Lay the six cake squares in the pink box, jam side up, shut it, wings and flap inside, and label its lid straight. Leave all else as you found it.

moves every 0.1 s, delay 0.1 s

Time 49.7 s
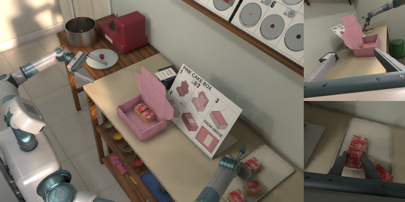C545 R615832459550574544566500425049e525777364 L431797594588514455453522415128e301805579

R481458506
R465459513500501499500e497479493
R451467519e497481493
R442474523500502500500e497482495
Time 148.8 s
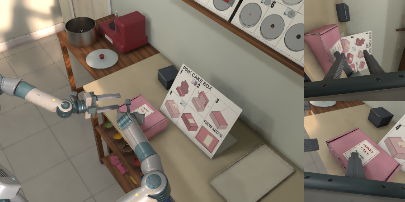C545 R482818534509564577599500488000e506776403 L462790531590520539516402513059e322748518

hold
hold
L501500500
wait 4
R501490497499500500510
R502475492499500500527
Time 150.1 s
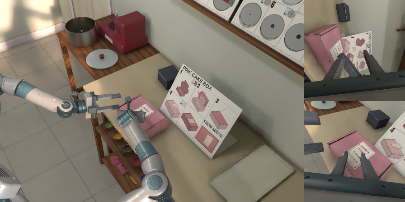C545 R483809529510564576599500488049e508772399 L463790532590520538516402513059e323748518

R509476457e513487464
R506483466
R504489478
hold
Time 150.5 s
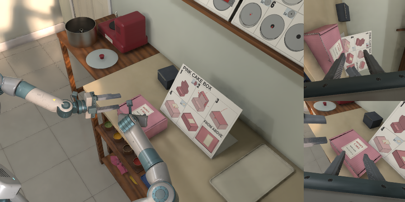C545 R486800515510564576599500488060e512767386 L463790532590520538516402513059e323748518

hold
hold
hold
hold
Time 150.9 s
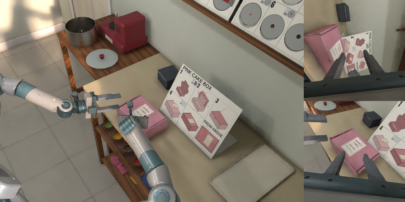C545 R486799513510564576599500488060e513766384 L463790532590520539516402513059e323748518

hold
hold
R500499499
hold
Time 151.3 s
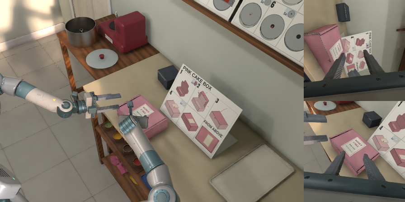C545 R486799513510564576599500488060e513766384 L463790532590520539516402513059e323748518

hold
hold
hold
hold
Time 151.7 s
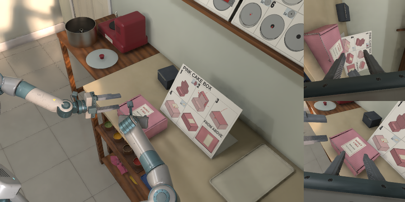C545 R486799513510564576599500488060e513766384 L463790532590520539516402513059e323748518

done
